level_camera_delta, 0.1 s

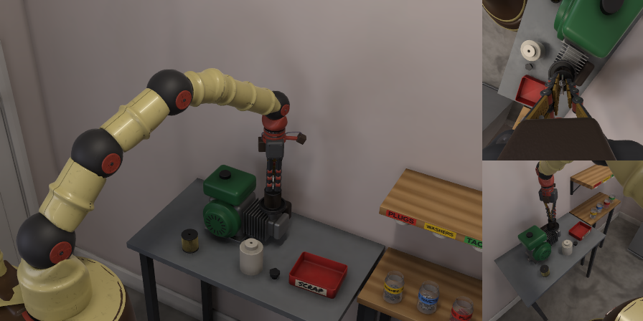R 87 1240 1656, 0 100 0, -3 0 100, 13. Camera 1483, -1 57 82, 100 1 0

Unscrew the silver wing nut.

R500501500501452500494
